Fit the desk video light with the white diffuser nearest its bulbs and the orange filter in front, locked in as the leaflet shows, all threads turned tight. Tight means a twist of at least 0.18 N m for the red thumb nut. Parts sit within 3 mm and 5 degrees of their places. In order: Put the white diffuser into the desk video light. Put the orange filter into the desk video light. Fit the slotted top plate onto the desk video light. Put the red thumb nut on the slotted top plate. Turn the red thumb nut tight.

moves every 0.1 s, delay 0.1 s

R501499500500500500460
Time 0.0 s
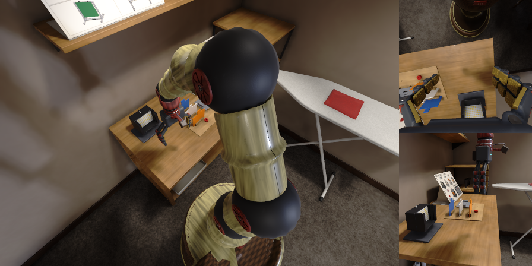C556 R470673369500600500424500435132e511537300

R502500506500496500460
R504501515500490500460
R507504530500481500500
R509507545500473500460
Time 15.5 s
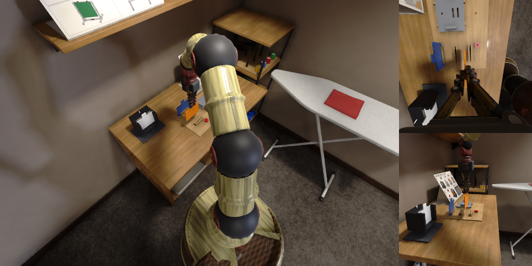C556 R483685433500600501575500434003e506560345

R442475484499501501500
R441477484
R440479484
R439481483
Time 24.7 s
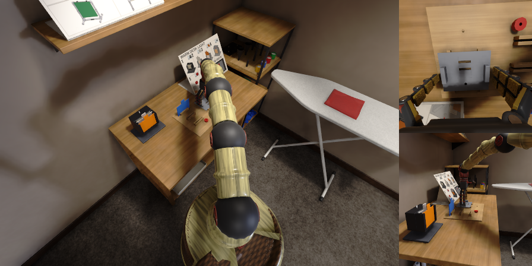C556 R509726480500600500435500424132e517618381

R500503497
hold
hold
hold
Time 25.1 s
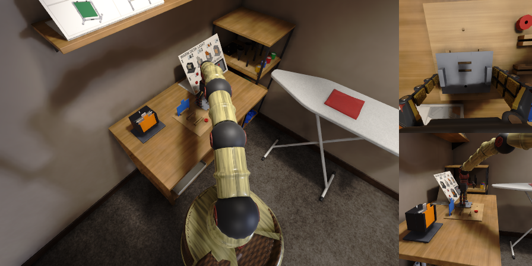C556 R509728480500600501435501424128e517619382

hold
hold
hold
hold
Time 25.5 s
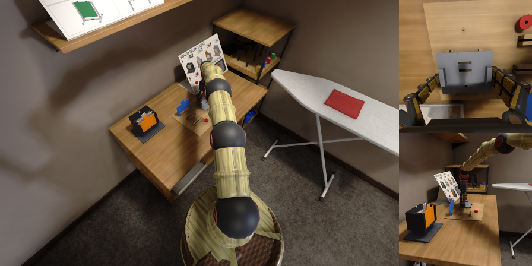C556 R509728480500600501435501424123e517620382

R500488498
R499476497
R495457496
R489445491
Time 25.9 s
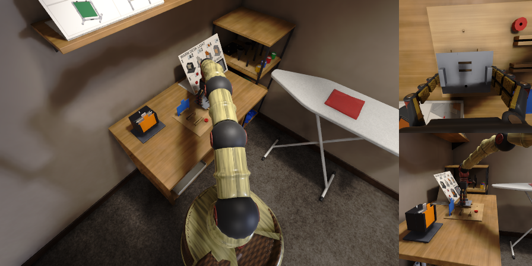C556 R509722479500600501435501424123e517616380

R480440486
R471444480499501500500
R462452475
R456458472
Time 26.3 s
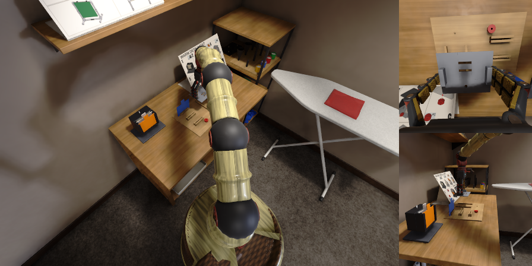C556 R499700474500600501434501424123e513598375

R452466469
R450471468
R448477467
R447481466
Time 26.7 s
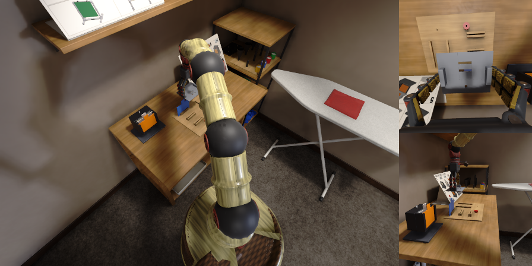C556 R480687462500600501434501425123e505583366

R446485465
R445487465499501500500
R445490464
R445494464
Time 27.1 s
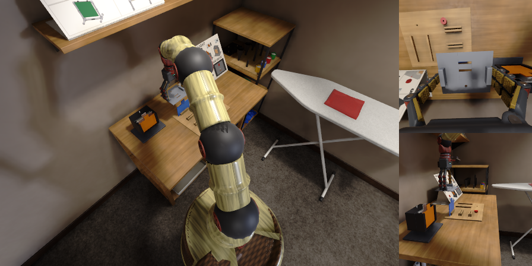C556 R457682448501600501434501425123e495575357

R445496465
R445498465
R446500465
R447502466500500501500
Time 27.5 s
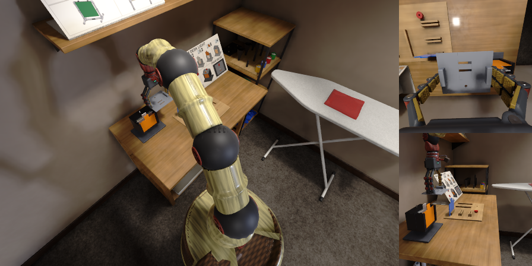C556 R435681434501600500434501425123e484572350

R454503470
R463505475
R476508484
R487510491
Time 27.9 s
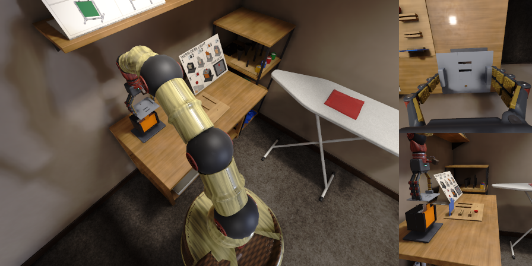C556 R417684423501600501433501425123e476573345

R496511496
R500510499
R502506499
hold
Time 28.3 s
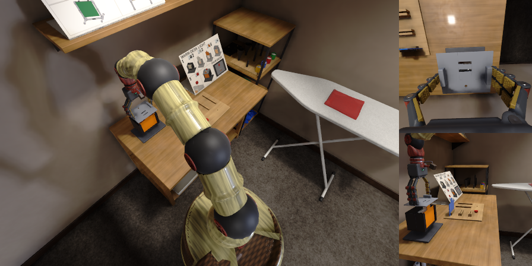C556 R414689421500600500433500425123e473575345

hold
R501497500
hold
hold
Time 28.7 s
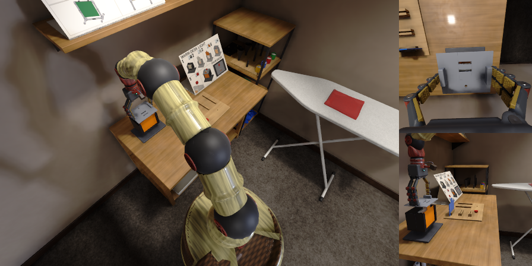C556 R415689421500600500433500425123e473575345

R501498499500501500500
hold
hold
hold
hold
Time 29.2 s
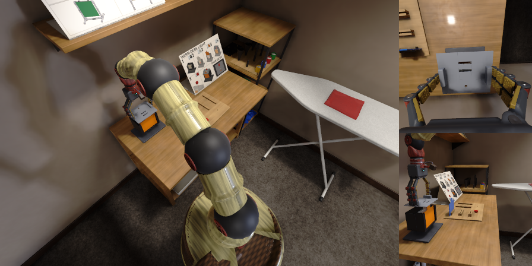C556 R415689421500600500433500426123e473575345

hold
R503499501
hold
hold
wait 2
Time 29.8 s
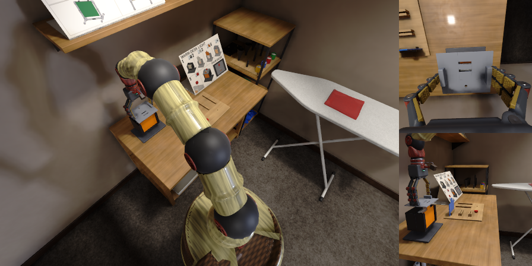C556 R415689421500600500433500426123e473575345

R501499500
R501501501
R501502501
R501503500
R501504499
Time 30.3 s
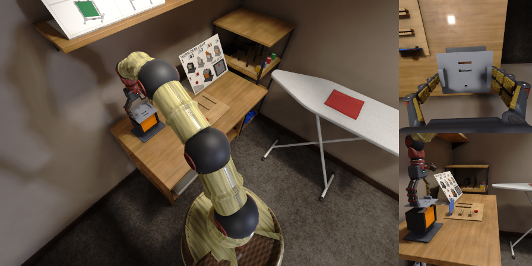C556 R415690422500600500433500426123e473576345

R501504498
R501504499
R501507499
R501499499
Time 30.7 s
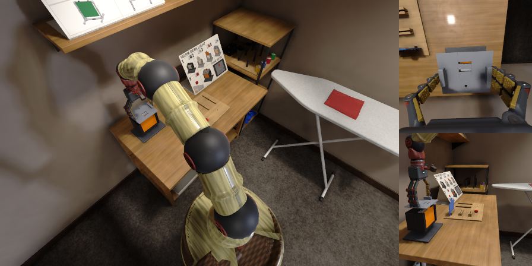C556 R414691422500600500433500426123e472577346

hold
hold
hold
hold
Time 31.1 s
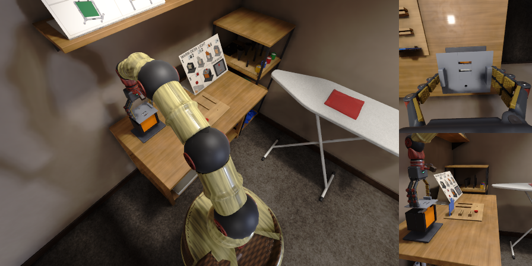C556 R415691422500600500433500426123e472577346

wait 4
R501498499
R501496499
R501495498500499500500
R500495497
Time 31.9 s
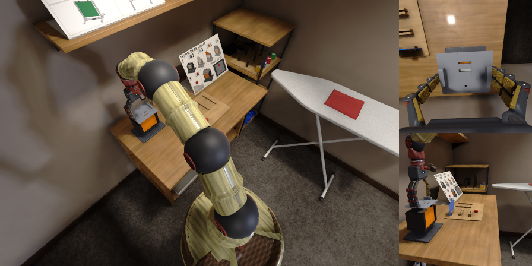C556 R415691422500600500433500426123e472577346

R500498497
R500501499
R501503500
R501503500
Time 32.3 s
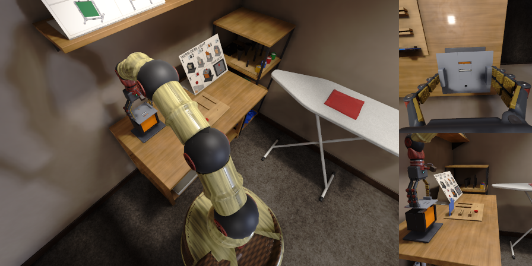C556 R414691421500600500434500425123e472576345

R502505499
R502507499
R501498500
hold
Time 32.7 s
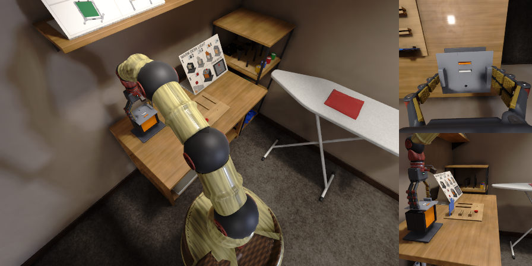C556 R414694421500600500433500425123e472578346

hold
hold
hold
hold
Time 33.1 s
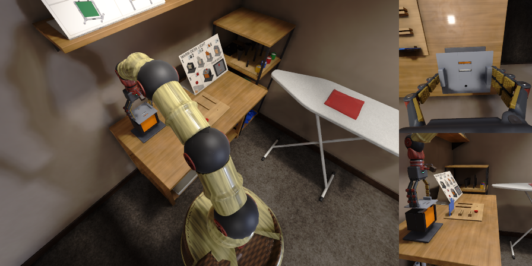C556 R414691421500600500434500425123e472577346

R502499499
hold
hold
hold
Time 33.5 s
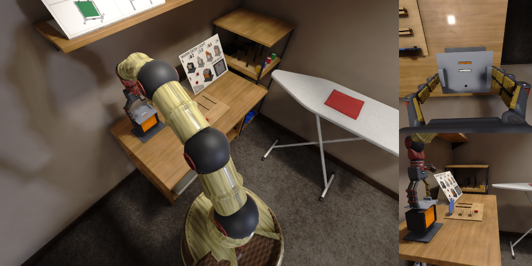C556 R414692421500600500434500425123e472577345

hold
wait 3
R501497499
R501495499
R501495499
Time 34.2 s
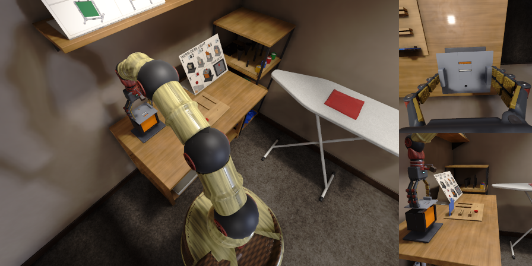C556 R414691421500600500434500425123e472577345

R500496500500501500500
R500499500
R500501500
R501503499
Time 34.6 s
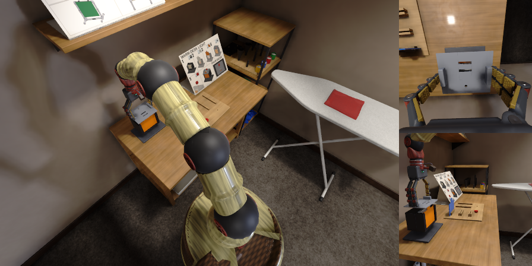C556 R414691421500600500433500426123e472577345

R501503499
R502503499
R502503499
R501503500
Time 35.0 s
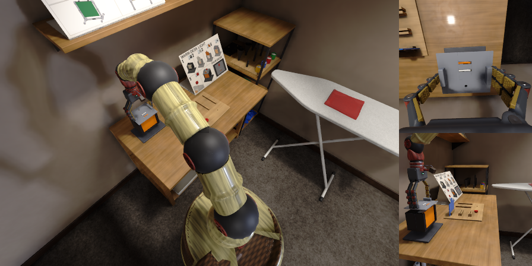C556 R414693421500600500433500426123e472578346

R501503500
R501503500
R501503499
R501503499
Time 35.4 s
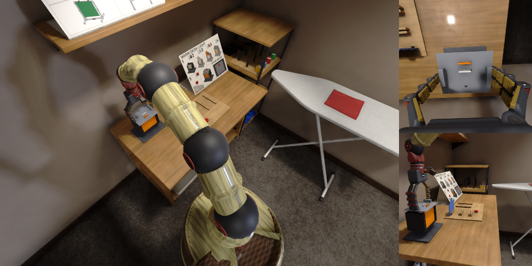C556 R414695421500600500433500426123e471579346

R501503499
R502503499
R502503499
R501502499
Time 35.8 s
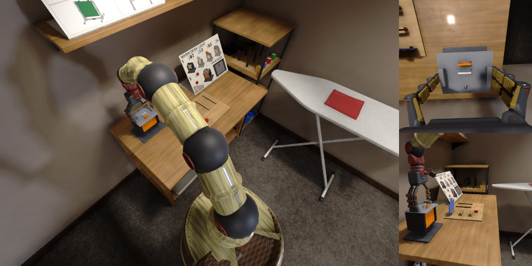C556 R414697421500600500433500426123e471580347

R501500500
hold
hold
R501501499500500500510
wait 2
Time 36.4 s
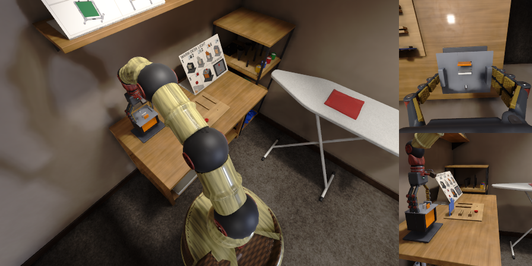C556 R414698422500600500433500426123e471580347

hold
hold
hold
hold
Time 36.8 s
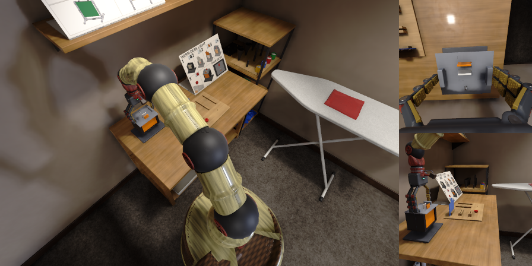C556 R414699421500600500433500426132e471580347

hold
hold
R501499500
hold
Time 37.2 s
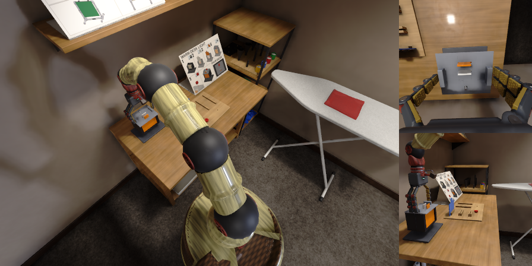C556 R414698421500600500433500426132e471580347

hold
hold
R501488499
R503478499
R511470501500498501500
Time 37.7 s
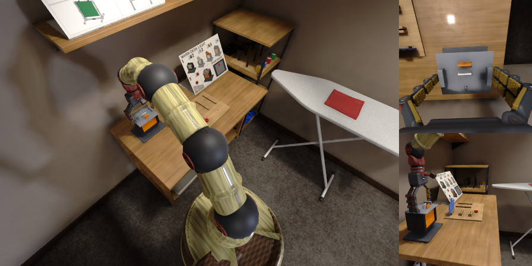C556 R414698421500600500433500426132e471580347

R524471503500496500460
R542480507500493500460
R558492509499490500460
R567502510499488500500
